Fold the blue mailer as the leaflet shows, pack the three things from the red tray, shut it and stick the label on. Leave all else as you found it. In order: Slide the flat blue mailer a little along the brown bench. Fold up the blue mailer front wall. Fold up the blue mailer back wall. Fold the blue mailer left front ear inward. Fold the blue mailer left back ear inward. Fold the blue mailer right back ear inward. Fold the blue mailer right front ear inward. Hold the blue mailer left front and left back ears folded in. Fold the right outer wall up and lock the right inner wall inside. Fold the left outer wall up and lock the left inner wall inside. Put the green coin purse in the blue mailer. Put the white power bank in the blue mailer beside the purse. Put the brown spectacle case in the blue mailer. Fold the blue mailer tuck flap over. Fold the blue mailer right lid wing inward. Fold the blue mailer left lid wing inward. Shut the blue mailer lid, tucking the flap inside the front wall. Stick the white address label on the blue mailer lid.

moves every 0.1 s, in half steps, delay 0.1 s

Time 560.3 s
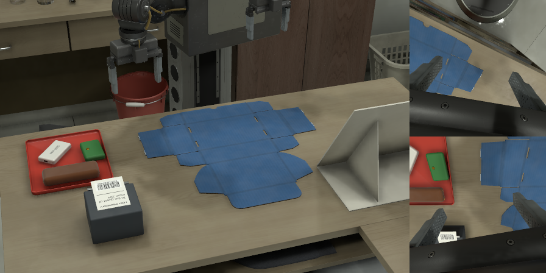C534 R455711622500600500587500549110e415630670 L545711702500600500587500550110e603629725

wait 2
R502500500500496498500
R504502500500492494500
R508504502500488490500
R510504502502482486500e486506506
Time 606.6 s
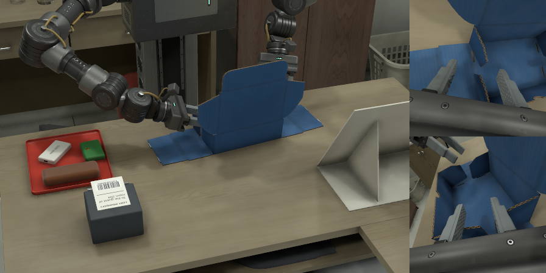C534 R503747641591534522521507403042e387695655 L548743660496580441401489493066e605668724

L489536495521460491500e389456440
L500556482515472494495e419490454
L506564471510484497500
L508556469504494499495
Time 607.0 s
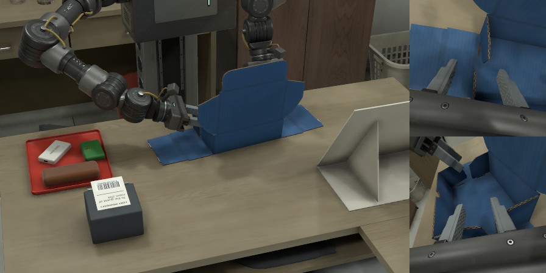C534 R503747641591534522521507403042e387696655 L545749659517587454407499464063e583660711

L505536479502500500495
L503514492500502500495
L500500500500500500495
L500500502500500500495
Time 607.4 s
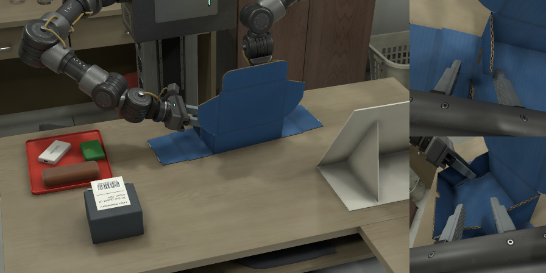C534 R503747641591534522521507403042e387696655 L547757655518588457408500462053e581666708

L498500500500500500495
L500500500500500500495
L500500500500500500495
L500500500500500500495
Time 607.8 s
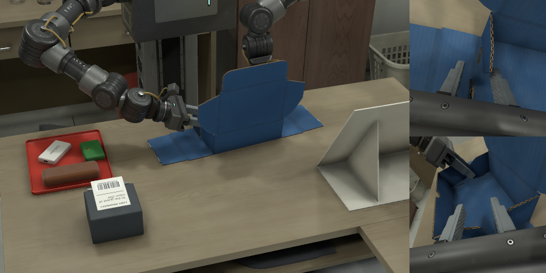C534 R503747641591534522521507403042e387696655 L547757655518588457408500461043e581666708

L500500500500500500495
L500500500500500500495
L500500500500500500495
L500500498500500500495
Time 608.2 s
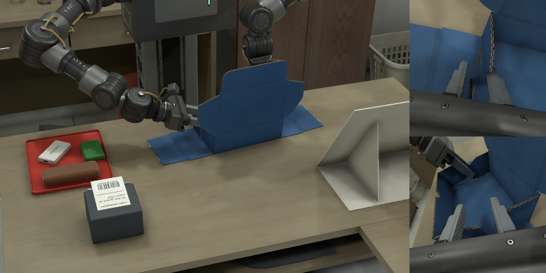C534 R503747641591534522521507403042e387696655 L547757655518588457408500461033e581666708

L500500498500500500495
L500502500500500500495
L500502500500500500495
L500500500500500500495
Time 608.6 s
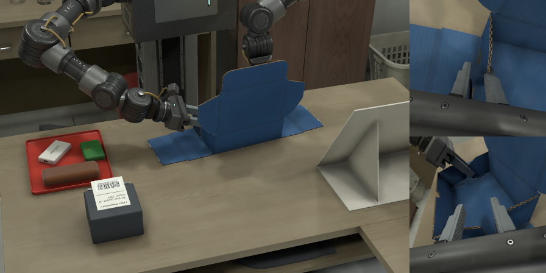C534 R503747641591534522521507403042e387696655 L546757655518588457408500461023e581666708

L500500500500500500495
L500500500500500500495
L500500500500500500495
L500500500500500500496
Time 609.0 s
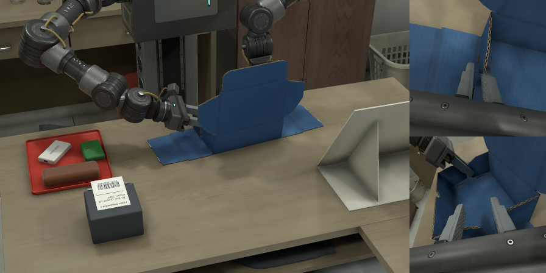C534 R503747641591534522521507403042e387696655 L546757655518588457408500461013e581666708

L500500500500500500497
L500500500500500500497
hold
L500500500500500500497
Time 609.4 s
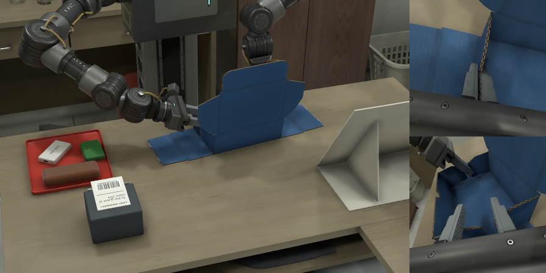C534 R503747641591534522521507403042e387696655 L547757655518588457408500461003e581666708

hold
L500502500
L498510498500500500504
L498520498
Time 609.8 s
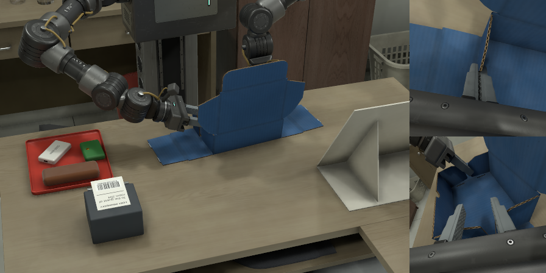C534 R503747641591534522521507403042e387696655 L547757655519588457408500461002e581666708

L500528500
L500536500
L502538500
L500536500502502502504
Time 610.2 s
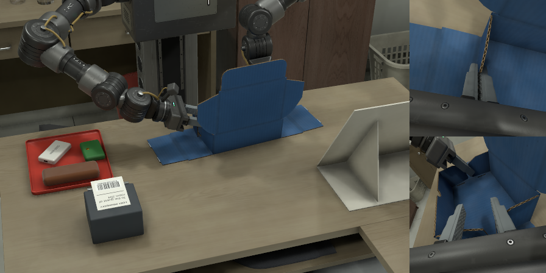C534 R503747642591534523521507403042e387696655 L546759655519588456408500461003e581667708

hold
hold
hold
R484470488503498508495 L500506500
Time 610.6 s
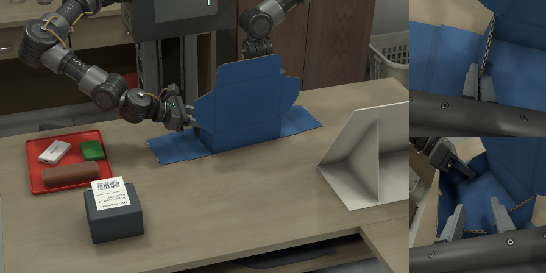C534 R503748642591534522521507403042e387696655 L546761655518588457408500461003e581669707

R465446477510498515488 L500502500
R439450468520506530500
R421480468532518544481
R413496467535524552500
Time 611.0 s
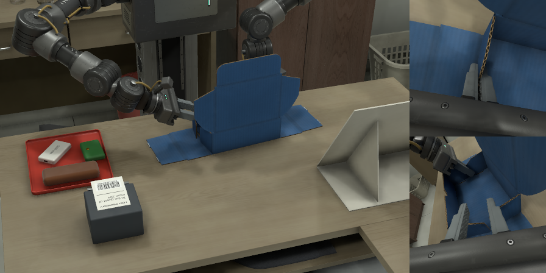C534 R494740637586544524517519403024e384688656 L546761655518588457408500461003e581668707

R411504468538528553494e489434512
R417512469535532550500e493442511
R425520470533540546495
R438530474530548540500
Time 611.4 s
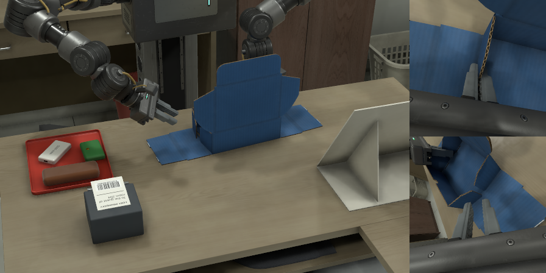C534 R477741631572566522487544411012e380675658 L546761655518588457408500461003e581669707

R446536475525554537496
R448540477523556537500
R448538477523554535495
R447540479525556535500
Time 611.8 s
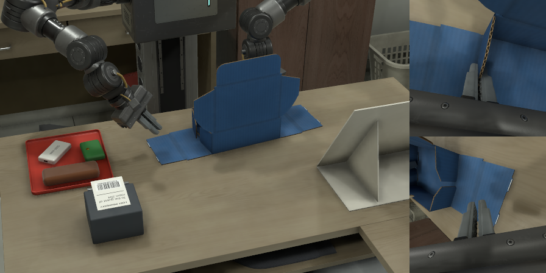C534 R466748626559580510445549433000e379672660 L546761655518588457408500461003e581669708

R451536480523552533500
R468524488513534522500
R489508495503514510500 L502502500
hold
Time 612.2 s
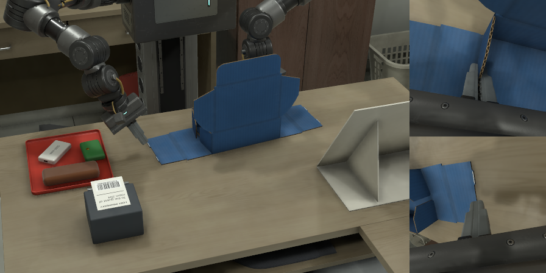C534 R458754623546589505420544459000e381672659 L546761655518588457408500461003e581669708

hold
hold
R503516504502500500500 L502502500499500504500
R503530508 L502500500495500511500
R503540508 L502502500494500517500
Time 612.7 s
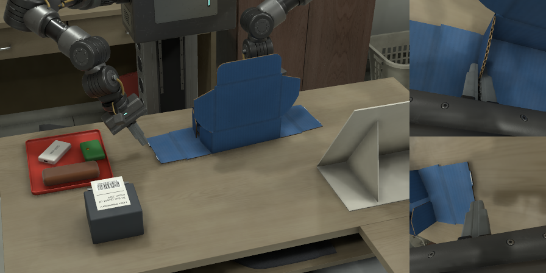C534 R458756623545589506419544460000e381672659 L546761655517588456408498462003e582669708

R509534505e509512493 L502502502492500517500
R528520512501500496500 L502502502494500515500
R547506520501500494500 L502502502495500511500
R549488520495500493500 L502502500499500504500
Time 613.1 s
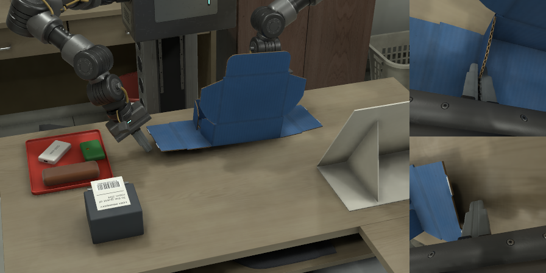C534 R461761625547588506420545460000e382675657 L547761655508588452408487462003e590671712

R546470512487500492510 L500502500501500496500
R545452506481500491507 L498502498505500489500
R549446505478498489522 L498502498506500487500
R553444501478498487500 L498502498506500485500
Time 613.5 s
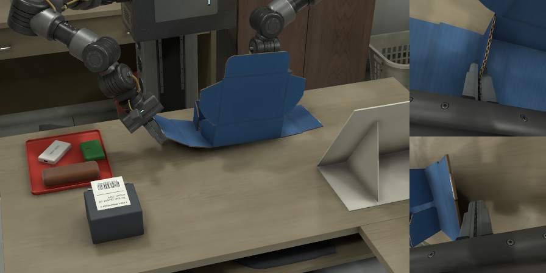C534 R471755627552586498423546456004e383674657 L547761655511588453408491462003e589670711

R556444498480498485536 L498502498506500485500
R556450494481496480500 L500502500506498487500
R558460494481494478524e502500500
R566478495481494478500 Le490494497
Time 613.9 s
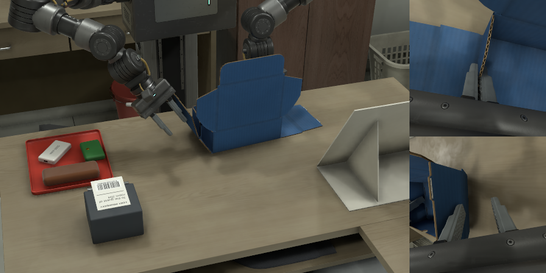C534 R482745627561578488429548448051e383672657 L546760655518588456408499461003e582669708

R577492500481494482504
R573506504482498486500
R561512504485500490495
R552518513489500493500
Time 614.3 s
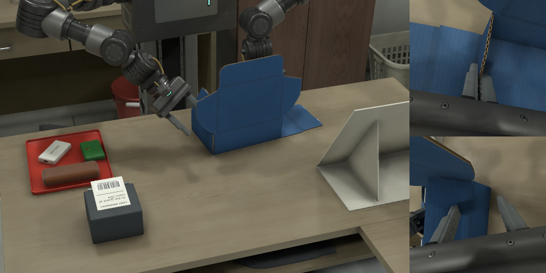C534 R495743627570569480436548439061e388675655 L547760655519588457408500460003e581668707

R551524517492502499491
R536532515491510511500
R519540507491518525497 L496504501500504502500
R504548501496528545500e616450490
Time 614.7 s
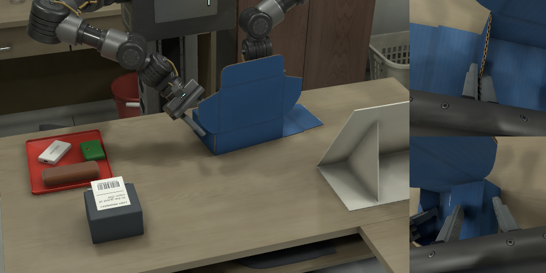C534 R504748630568569473433542439045e396678653 L547760655519588457408501460003e580668707

R498552500502532556492e655436499
R494546501499532555500e654450507
R488538502496526545493e625472513
R484524500494518533500
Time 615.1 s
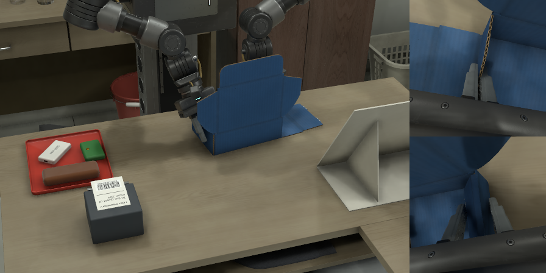C534 R503757630535586462412515454032e422669652 L547760655519588457408500461003e580668707

R488516500495512523485
R490506497496508515500
R487506496497504510490
R487506496499502506490
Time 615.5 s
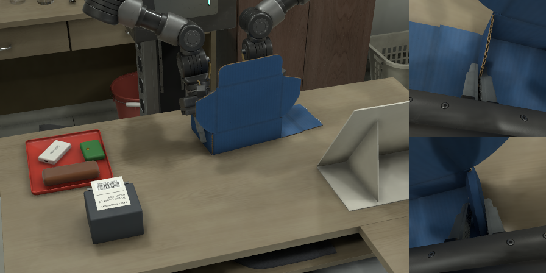C534 R502758631521588457408503461021e435666654 L547760655519588456408500461003e581668707

R487506496499502506490
R489506495501502504491
R494506497501500504500
R498506498500500502497
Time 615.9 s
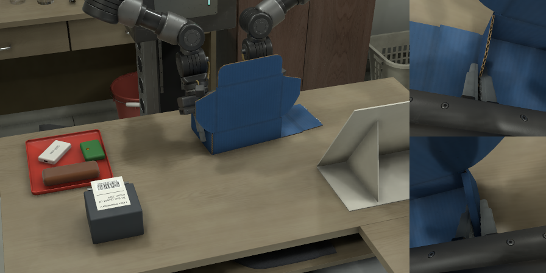C534 R500758630519588457408501462010e435666654 L546760655519588456408500461003e581668707

hold
R498506498500502502497
hold
hold
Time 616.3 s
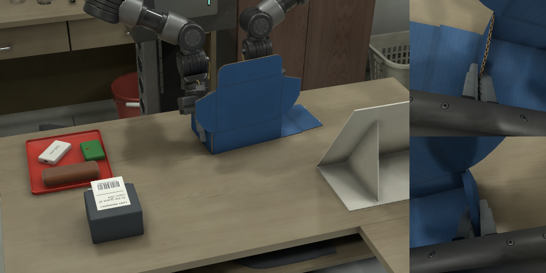C534 R500758630518588456408500461009e435665655 L546760655519588456408500461003e581668707

R500512500500502500500
R500518502498502498500
R500524502494502497500
R500528502492500497500
R498534502494500497508
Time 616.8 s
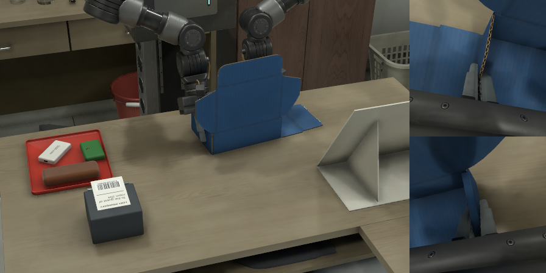C534 R500758630519587455408500461009e435666655 L546760655519588456408500461003e581668707

R498536502495502497500
R499540504
R498536502496502499508
R500532500
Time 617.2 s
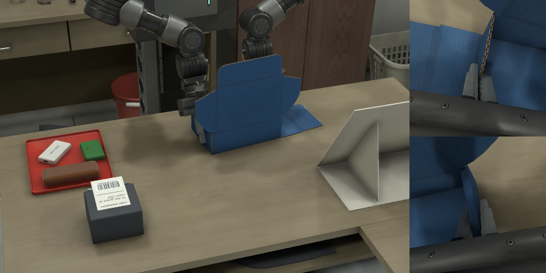C534 R500760630520586454408500461010e435667654 L546760655519588456408500461003e581668707

hold
hold
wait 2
R500528498491502495510
R500528498491502495504
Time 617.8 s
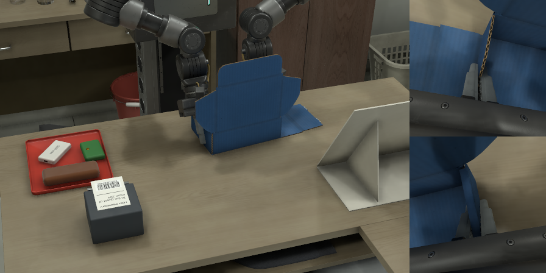C534 R500760631519587455408500461010e436667654 L546760655519588456408500461003e581668707

hold
R502528498
hold
hold
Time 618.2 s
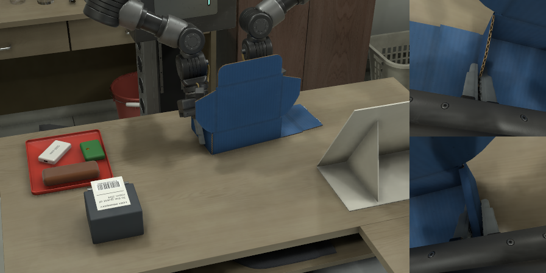C534 R500761631519588456408501461014e435667654 L546760655519588456408500461003e581668707

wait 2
R500518498490500497500 L500504498500502500517
R500510500490498497500 L498498500
R500502500492498499500 L492464515
R500496500496500499500 L488426534500500502500
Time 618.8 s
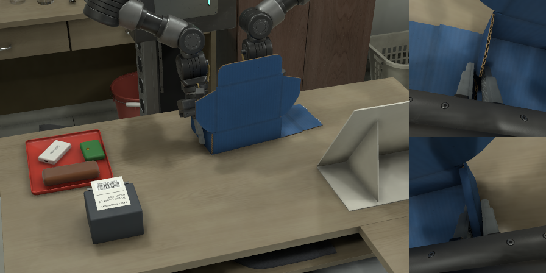C534 R500761631519588457408500461014e435667654 L546761656518588457408500462020e581668707

R500494500498500498500 L500414544501502506500
R500492500500500498500 L522428545504504514492
R502496500500500500500 L558452539509506523500
L585470533510508531489e633506605
